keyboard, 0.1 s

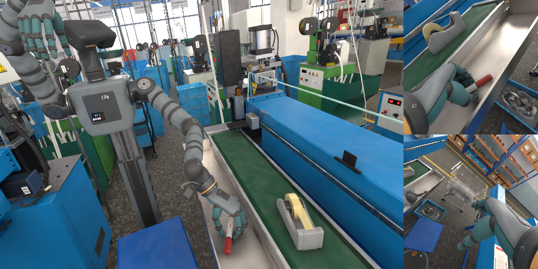R -370 -5 602, 0 100 0, 20 0 -98, 96, tips 15 -12 123, 21 106 124, 4 106 125, -13 107 122, -28 104 102. L 4 553 473, -7 98 -20, -95 0 31, 26, tips 15 -27 124, 21 -67 125, 4 -68 125, -13 -70 121, -28 -70 109. Camera 1420, -6 42 91, 99 14 0

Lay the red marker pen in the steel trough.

L> r4 z2 ring 0 2 1
